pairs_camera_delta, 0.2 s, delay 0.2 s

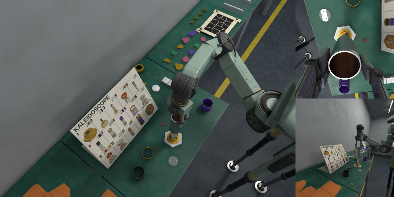R 126 82 933, 3 52 85, -68 -61 40, 52. Base. Camera 1088, -3 -52 -85

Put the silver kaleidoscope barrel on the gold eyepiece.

position x=+1 y=+21 z=+34 grip=-8 | base forward=+0 left=+0 turn_left=+0.0
